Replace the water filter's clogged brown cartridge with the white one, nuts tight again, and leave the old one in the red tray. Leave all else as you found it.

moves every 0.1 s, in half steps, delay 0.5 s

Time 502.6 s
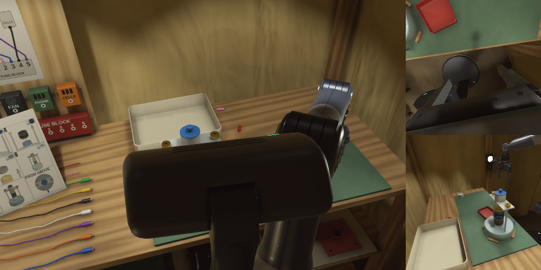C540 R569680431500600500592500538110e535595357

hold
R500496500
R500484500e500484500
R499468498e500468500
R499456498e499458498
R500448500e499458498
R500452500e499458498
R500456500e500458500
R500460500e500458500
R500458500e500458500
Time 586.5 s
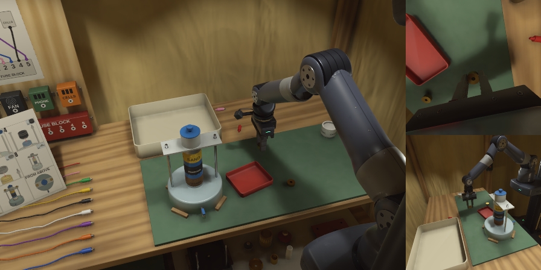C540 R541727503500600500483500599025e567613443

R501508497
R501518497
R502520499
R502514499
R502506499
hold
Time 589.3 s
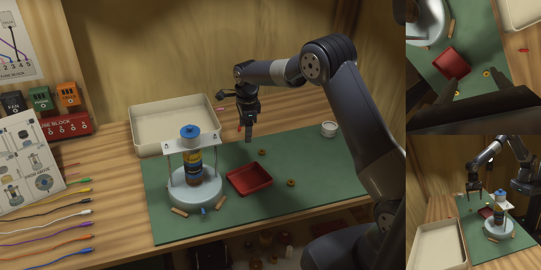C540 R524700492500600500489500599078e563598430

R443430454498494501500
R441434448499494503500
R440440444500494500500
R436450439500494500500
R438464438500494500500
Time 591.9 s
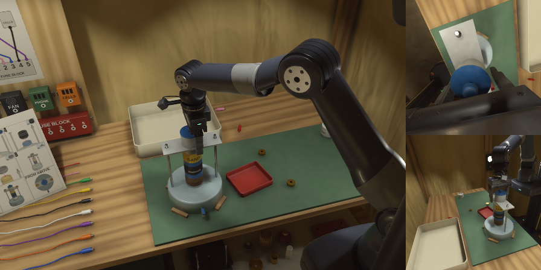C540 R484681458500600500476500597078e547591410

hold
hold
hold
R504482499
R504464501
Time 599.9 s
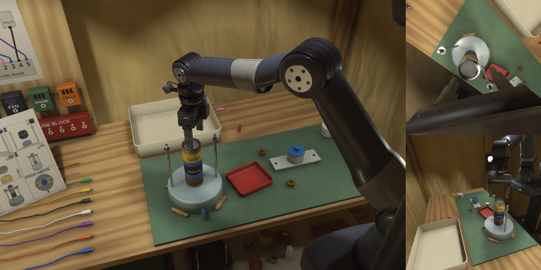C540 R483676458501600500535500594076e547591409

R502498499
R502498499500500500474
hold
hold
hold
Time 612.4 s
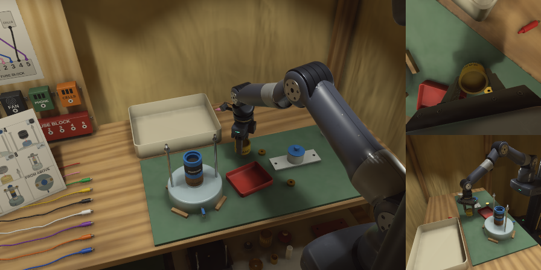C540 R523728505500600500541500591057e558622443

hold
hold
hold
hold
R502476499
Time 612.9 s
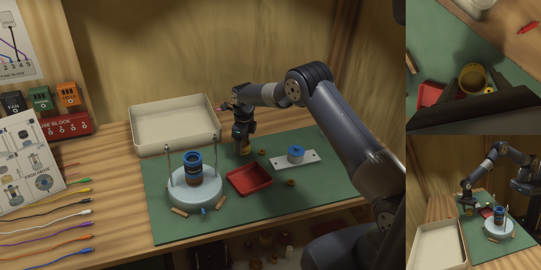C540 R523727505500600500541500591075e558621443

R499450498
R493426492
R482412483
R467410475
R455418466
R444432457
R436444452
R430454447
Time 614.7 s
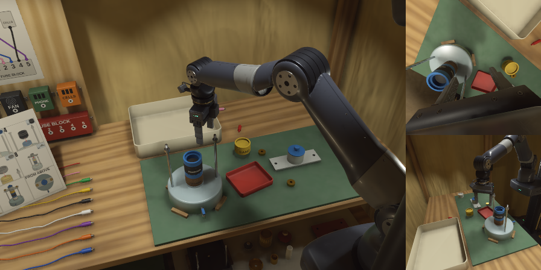C540 R489689477500600500541500591075e547601421

R500530494
R502518499
hold
hold
hold
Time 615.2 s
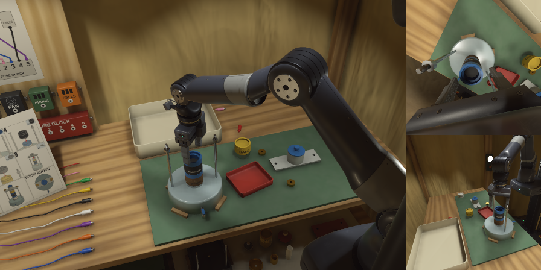C540 R481691459500600500541500591075e543597412

R502498499500500500474
hold
hold
hold
hold
hold
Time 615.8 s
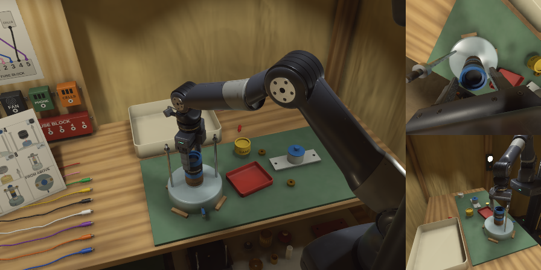C540 R481696457500600500541500591075e542598413

R504498499500500500491
hold
hold
hold
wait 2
R502480499
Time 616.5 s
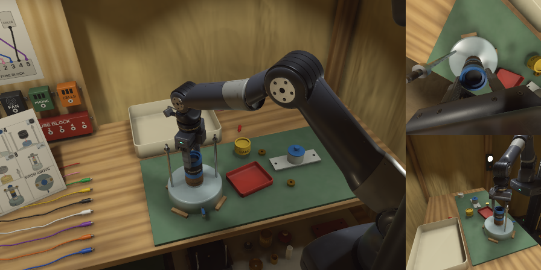C540 R481696458500600500541500591057e541599413

R503462503
R513456525
R524464549
R531494568
R534526577
R536548579
R535556575
R532560572
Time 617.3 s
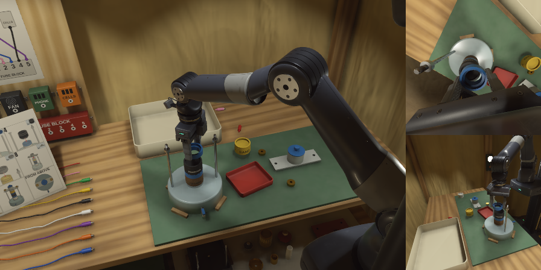C540 R482689462500600500541500591057e543597413

R531562568
R529568564
R526572559
R523578549
R519578540
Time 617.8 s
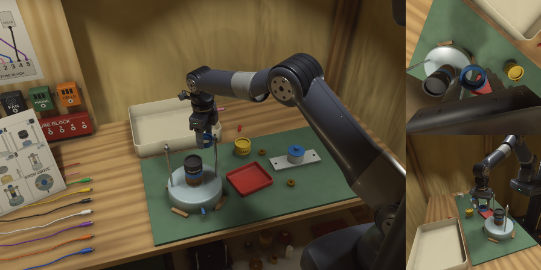C540 R491699482500600499541501591057e545606425

R514568523
R508550510
R503526503
hold
hold
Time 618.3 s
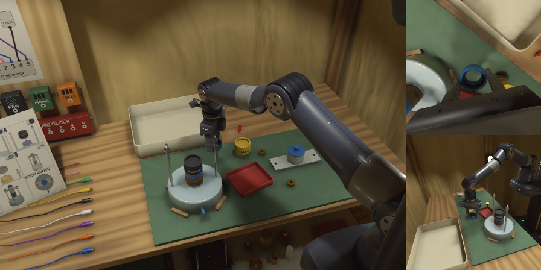C540 R498720499501600499541500591057e546625437

hold
R501508497
R501518497
R502520499
R502514499
hold
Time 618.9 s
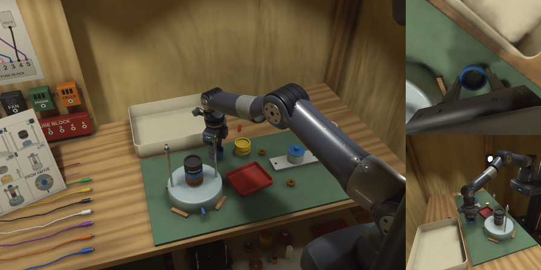C540 R499729501500600500541500591057e546635440

hold
hold
R502498499501500502519
hold
hold
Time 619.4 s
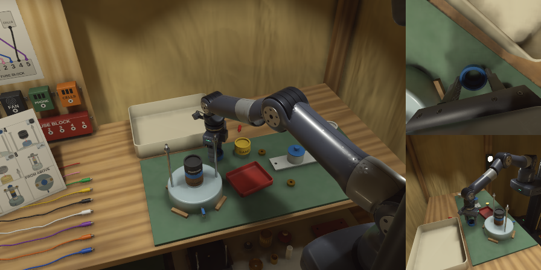C540 R498733501500600500541500591057e545638441

hold
hold
hold
R497478497
R489454493
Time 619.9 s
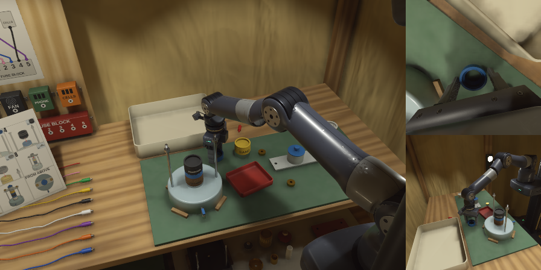C540 R498734501500600500541500591071e546638441

R475432487
R461422483
R449418481
R446416478
R447418473
R449420466
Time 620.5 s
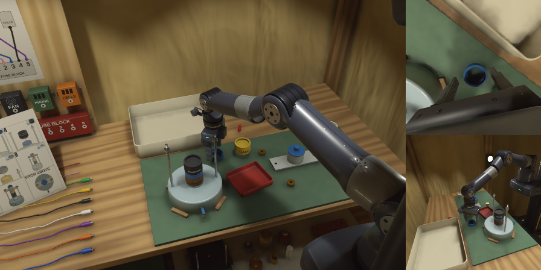C540 R496727500500600500541500591076e545635440

R455426454
R467432437
R486450420
R501468407
R516486400
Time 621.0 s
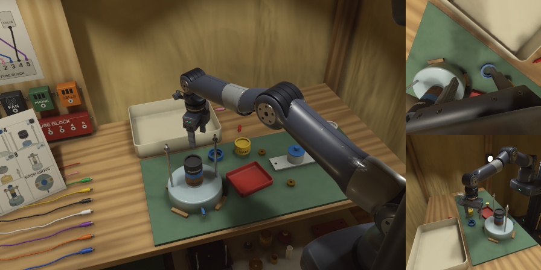C540 R482705494500600500541500591076e540630434

R523498402
R523512417
R519522435
R512530465
R504534488
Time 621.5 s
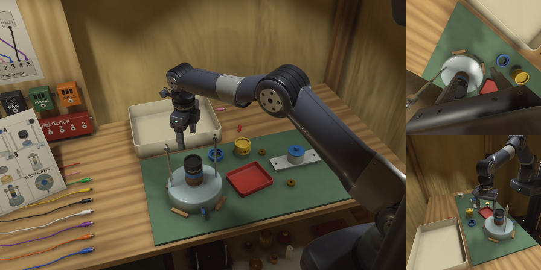C540 R476692477500600500541500591076e539612423

R502536499
R502530499
R504516499
R504504499
hold
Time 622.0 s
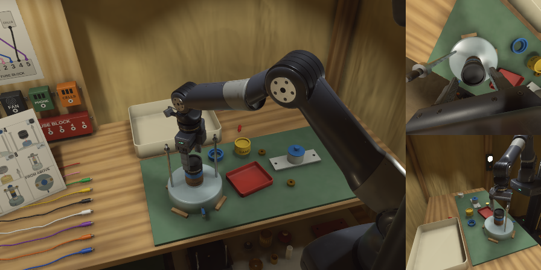C540 R481698457499600500541500591076e542598412

R502498499
R502498499500500500473
hold
hold
hold
hold
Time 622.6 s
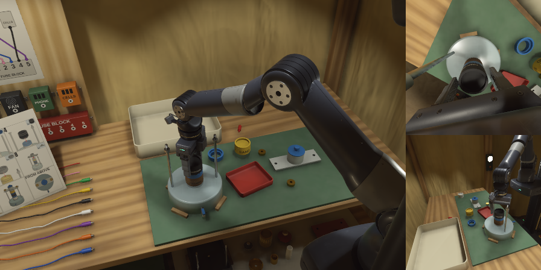C540 R481703457500600500541500591076e540601414

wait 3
R502482499
R506464506
R517460532
R528468560
R534486579
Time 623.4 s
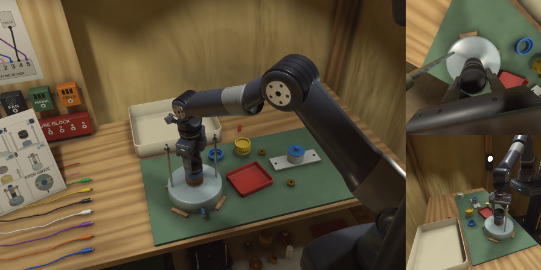C540 R481703458500600500541500591057e540601414

R539506586
R539518588
R539524586
R538534582
R534542579
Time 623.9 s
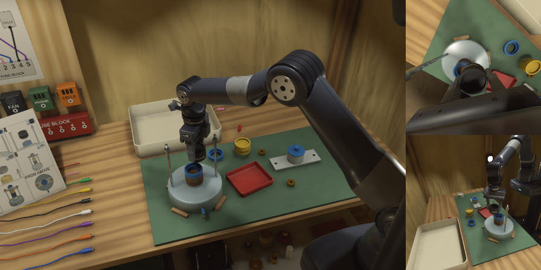C540 R484696465500600500541500591057e543600416

R531556568
R524566553
R516562530
R508548512
R503524503
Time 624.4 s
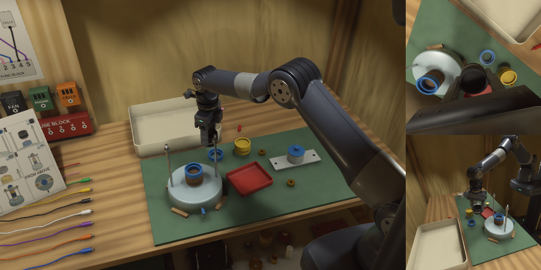C540 R494703491500600499541501591057e546612430

hold
hold
hold
R501514497
R501532497
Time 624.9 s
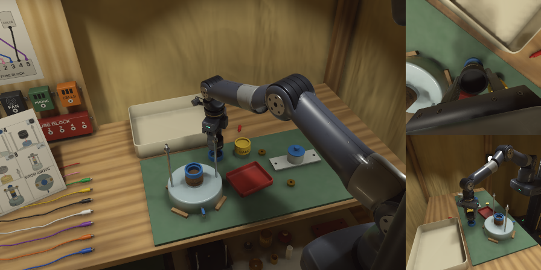C540 R499719501500600500541500591057e547627439

R502532499
R502520499
R504514499
R503512497
R502506499
hold
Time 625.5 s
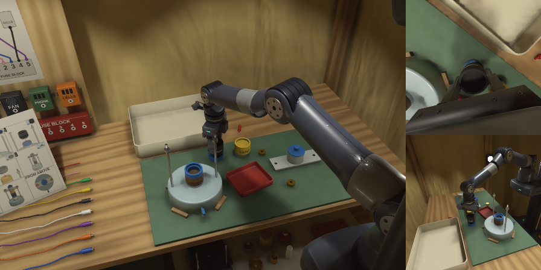C540 R499724501500600500541500591057e546630439

hold
hold
R503498497500500500518
hold
hold
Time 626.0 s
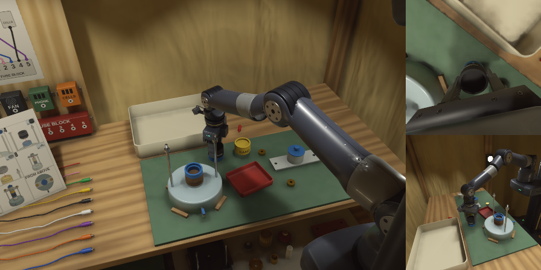C540 R499728501500600500541500591057e546633440

R502498499
hold
hold
hold
hold
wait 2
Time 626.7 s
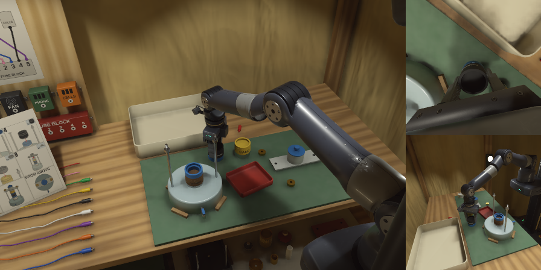C540 R499728501500600500541500591057e546633440

R501476497
R498452494
R491428486
R485418473
R476416458
R469428443
R466446427
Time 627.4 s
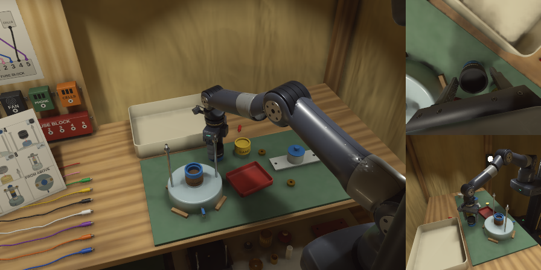C540 R499726501500600500541500591075e546632440

R466464414
R470480409
R471490406500500500500
R473500406
R474508409
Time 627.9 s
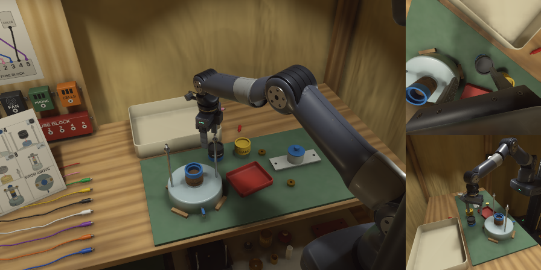C540 R493706492500600500541500591075e545617432

R483518434
R491528461
R496532482
R500530494
R502518499
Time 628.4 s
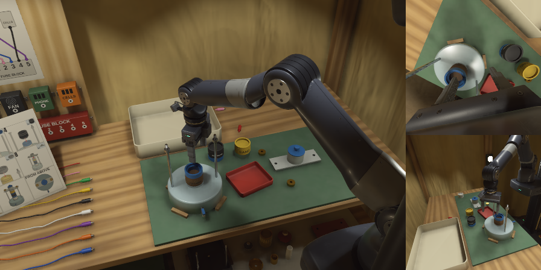C540 R484701467500600500541500591075e542603418

R502504499
hold
hold
R502498499500500500474
hold
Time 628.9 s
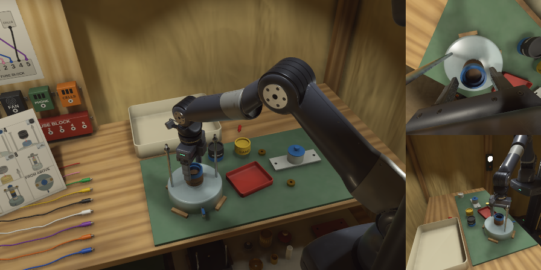C540 R481709457500600500541500591075e538604415

hold
hold
hold
hold
R504498499500500500491
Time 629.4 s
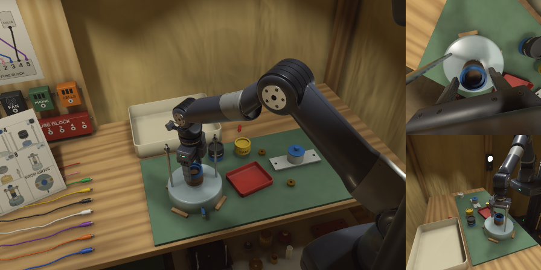C540 R481710457500600500541500591067e538604415

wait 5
R503478501
R505460509
R518456536
R530464566
R539478586
R541496594
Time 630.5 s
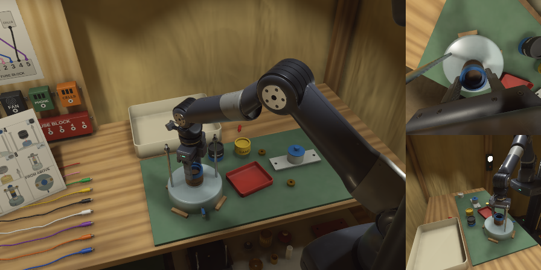C540 R481709457500600500541500591057e538604415

R542508596
R544514595
R543524593
R538534584
R528542560
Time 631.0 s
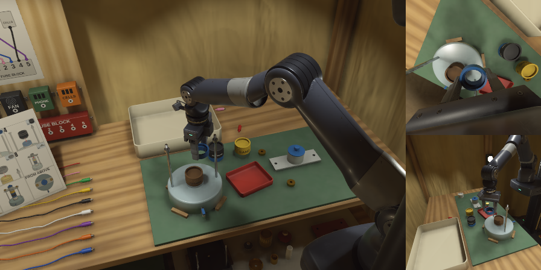C540 R487701473500600500541500591057e543604420

R517542532
R506526513
hold
hold
hold
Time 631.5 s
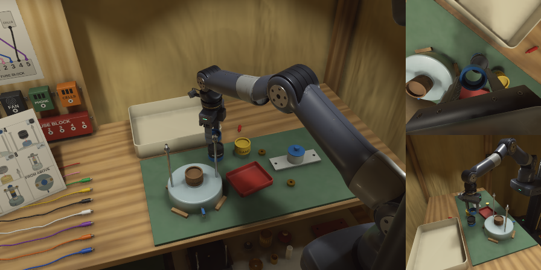C540 R498708498500600499541500591057e547619435

R503516497
R503532497
R502530499
R502520499
R502514499
R502514499
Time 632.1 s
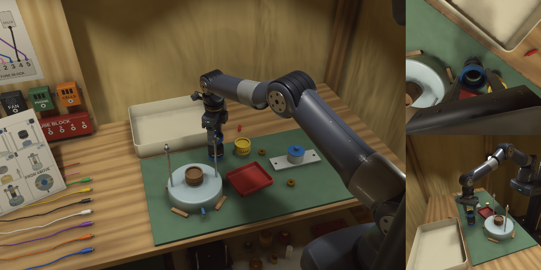C540 R499713501500600500541500591057e547625438

hold
hold
R501500497
hold
R501500497501500502519
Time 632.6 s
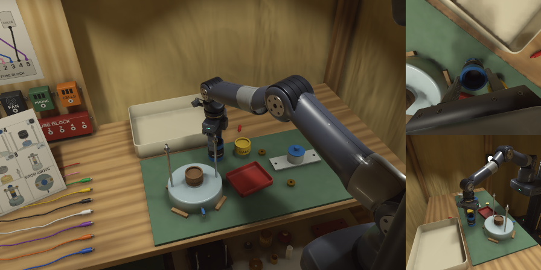C540 R499720501500600500541500591057e547628439

hold
R502500499500500500500
hold
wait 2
R501474496
R498450488
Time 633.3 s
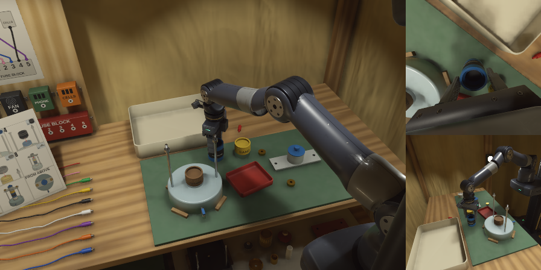C540 R498721501500600500541500591067e547629439

R487434466
R473432444
R463438426
R462452416
R462464409
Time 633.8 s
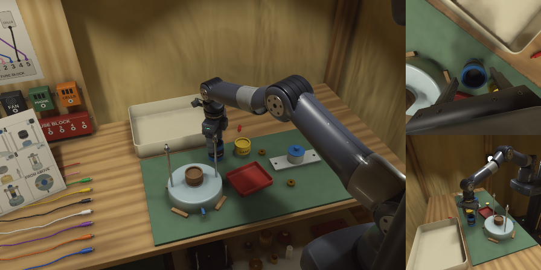C540 R498719501500600500541500591076e547628439

R464474404
R468488403
R471502404
R477528423
R488550449
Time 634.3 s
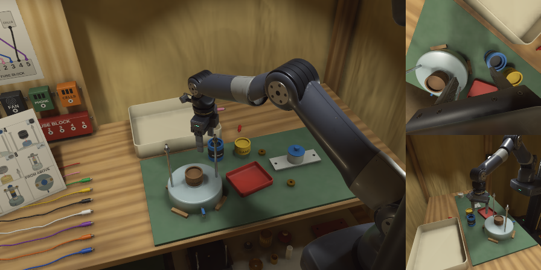C540 R489703483500600501541500591076e545611428

R496554474
R499544492
R502536499
R502530499
R502518499
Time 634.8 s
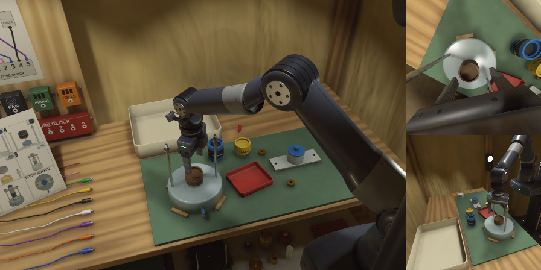C540 R482703461500600501541499591076e540602415

hold
hold
hold
R502498499500500500473
hold
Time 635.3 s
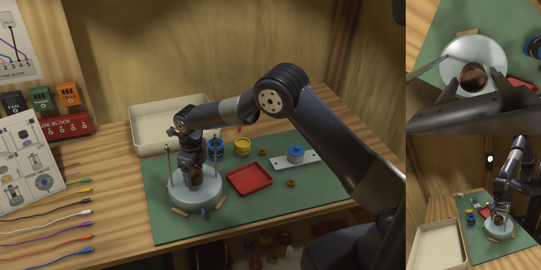C540 R481716457500600500541500591076e537607416

hold
hold
hold
hold
hold
hold
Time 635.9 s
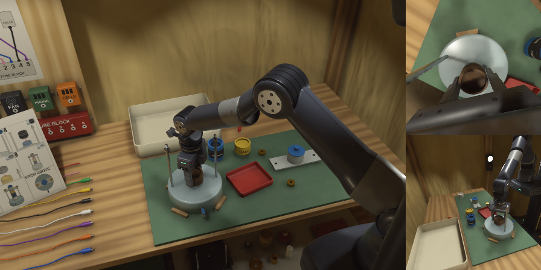C540 R481716458500600500541500591058e536608416

R504478499
R504456501
R508434516
R512424536
R523438562
R529460583
R539480592
R549490585
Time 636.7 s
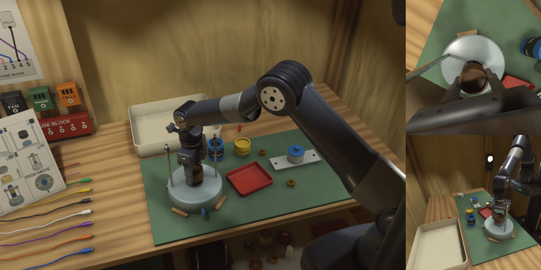C540 R481712458500600500541500591057e538605416

R571494557
R589490521
R596488485
R594494461
R587514450
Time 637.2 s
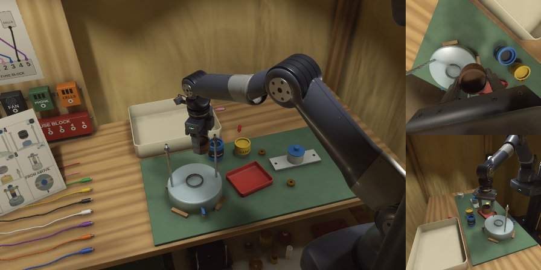C540 R488699478500600500541500591057e544605423

R577536452500500500500
R560564464
R539578477
R519572487
R506550494
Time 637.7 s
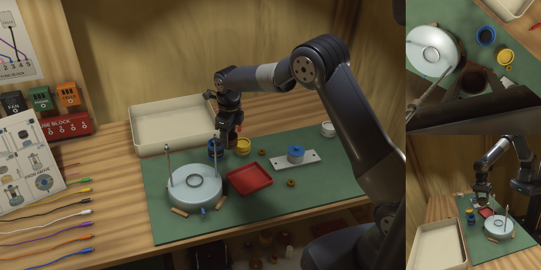C540 R512698478500600500541500591057e556595423

R503524497
hold
hold
R512516492
R523536486
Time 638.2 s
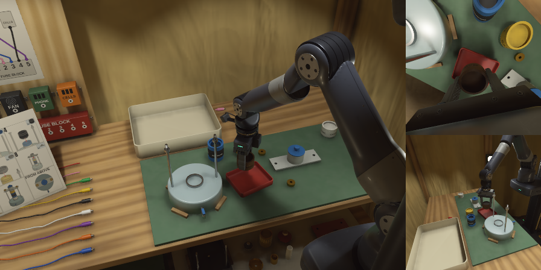C540 R523716472500600500541500591057e559594424

R520546489
R509546495
R504536499
R502522499
R502510499
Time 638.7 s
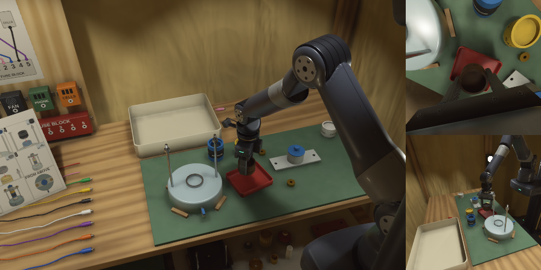C540 R525720470500600500541500591057e558596426

hold
hold
R501498497500500500513
hold
hold
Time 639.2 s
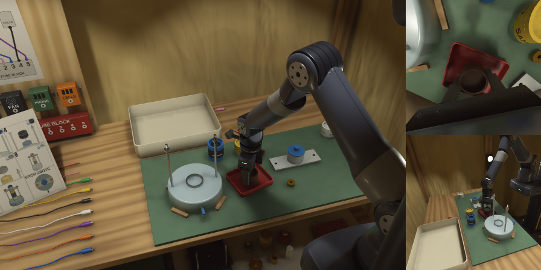C540 R526730470500600500541500591057e556602430

hold
hold
hold
R504476501500500500505
R510450505
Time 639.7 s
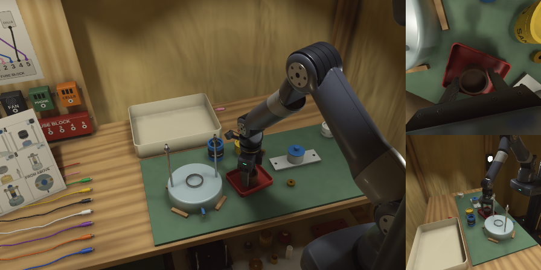C540 R526731470500600500541500591070e556602430

R526432517
R547428529
R566438541
R578456550
R584472557
R586482558
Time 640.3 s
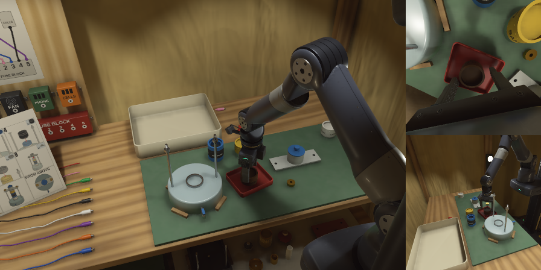C540 R528724471500600500541500591075e558599428

R586492558
R586498558
R588502557
R588506557
R586508558
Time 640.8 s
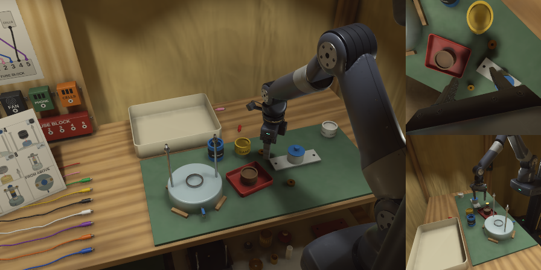C540 R547711484500600500541500591075e571592429

R586508558
R584508557
R586510558
R586512558
R586512558
